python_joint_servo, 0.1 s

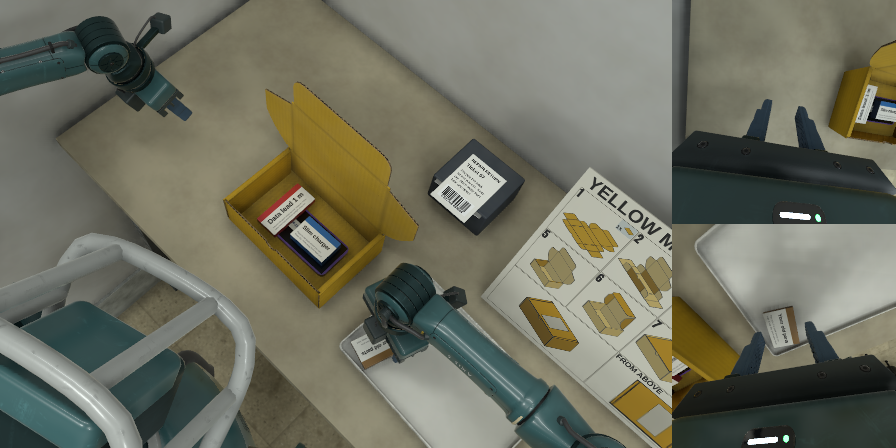R joints 76 51 -85 125 -101 90 -71, 358 -177 63, 0 0 -100, -58 -81 1, 57. L joints 115 60 -121 97 100 -60 15, 529 308 140, 30 -18 -94, -32 -94 8, 34. Torso joints 399. Base. Camera 63 -200 1072, 39 17 -91, 46 -89 3
right.servo_j([1.322, 0.892, -1.481, 2.180, -1.756, 1.579, -1.239])
right.gripper.move(0.057)
left.servo_j([1.999, 1.051, -2.105, 1.698, 1.748, -1.039, 0.265])
left.gripper.move(0.034)
torso.move(0.399)
base.move(0.000, 0.000, 0.000)

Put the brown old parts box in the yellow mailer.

right.servo_j([1.275, 0.870, -1.514, 2.127, -1.820, 1.536, -1.263])
left.servo_j([1.999, 1.051, -2.105, 1.699, 1.747, -1.039, 0.265])
